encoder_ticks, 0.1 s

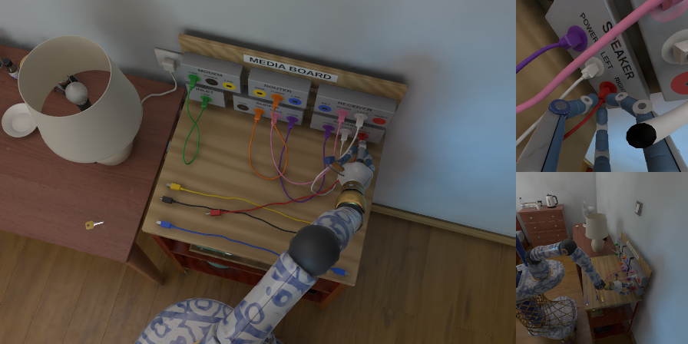R joints 37 60 2 94 -38 -43 76, 684 -311 841, 90 -12 -41, 9 -89 45, 15, tips 0 -15 147, 13 8 147, -14 8 147. Torso joints 523. Base. Camera 92 -105 2248, 33 4 -94, 12 -99 0
2464,2733,2067,3113,1616,1561,2915,15,0,-15,147,13,8,147,-14,8,147,523,0,0,2048

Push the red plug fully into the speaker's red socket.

2463,2734,2068,3110,1617,1562,2916,5,0,-10,147,10,5,147,-9,5,147,523,0,0,2048
